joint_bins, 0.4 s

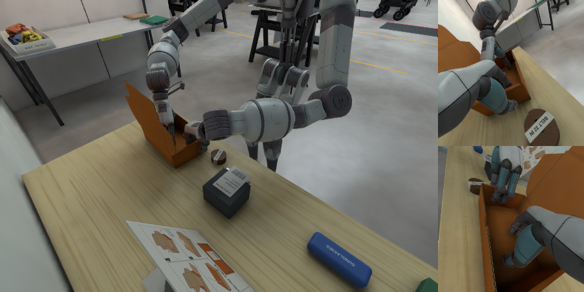R joints 64 35 -75 86 68 -44 -7, 699 -35 23, -3 3 -100, 58 81 1, 62, tips 22 16 153, 30 99 155, 6 98 154. L joints 43 29 -32 81 82 -78 -63, 669 126 51, -4 -16 -99, -9 98 -16, 22, tips 22 -37 153, 29 -79 154, 6 -79 154. Torso joints 553. Base. Camera 1031 682 643, -48 -56 -67, -75 66 -2

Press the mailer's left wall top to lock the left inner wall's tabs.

128 128 128 128 128 128 128 132 128 128 129 128 128 128 128 128 128 129 129 128 131 128 127 131 53 128 130 128 128 126 128 128 125 128 128 128 128 128
